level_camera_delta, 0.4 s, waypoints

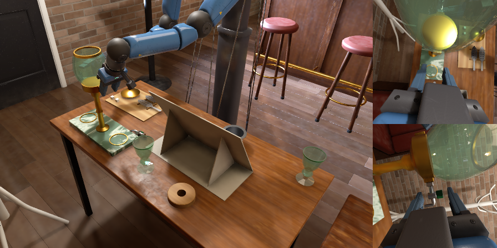R -427 556 1105, -38 0 -92, 0 -100 0, 62. L -292 548 960, -35 87 36, 71 0 70, 42. Base. Camera 1551, 1 59 80, 100 -2 0

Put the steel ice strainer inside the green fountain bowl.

R516499536 L527456489499489499500 B500500500
